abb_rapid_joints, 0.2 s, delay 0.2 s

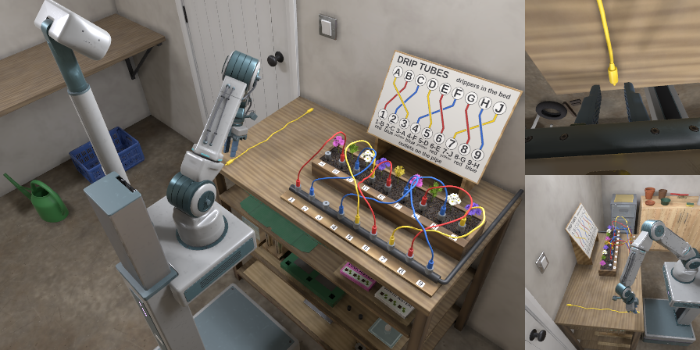R joints -8 45 33 105 -12 53 -134, 400 272 54, -38 1 -93, -1 -100 0, 30. Torso joints 573. Base. Camera -359 -851 1149, 46 57 -68, 72 -69 -9
MoveAbsJ [-7.6,45.5,33.4,105.5,-12.4,53.4,-134.0], vmax, fine, tool0;
g_MoveTo 29.7;
Set_torso [573.3];
Set_base [0.0,0.0,0.0];

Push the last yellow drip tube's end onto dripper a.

MoveAbsJ [-9.5,48.5,30.5,105.9,-13.3,49.7,-135.3], vmax, fine, tool0;
